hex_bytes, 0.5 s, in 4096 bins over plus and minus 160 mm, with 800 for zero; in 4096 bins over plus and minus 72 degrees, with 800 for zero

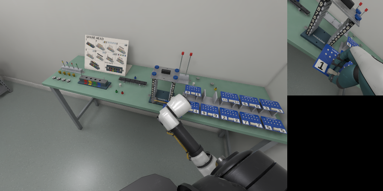R 157 573 439, 2 100 5, 29 -6 96, 9, tips 14 34 125, 24 58 126, 6 58 126, -10 43 56, -22 42 51. Base. Head -28 45. Camera 713, 0 71 70, 100 0 0

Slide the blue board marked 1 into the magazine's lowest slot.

907846938800800800FFF800800800800800800800800800800800800800800800801805800800800
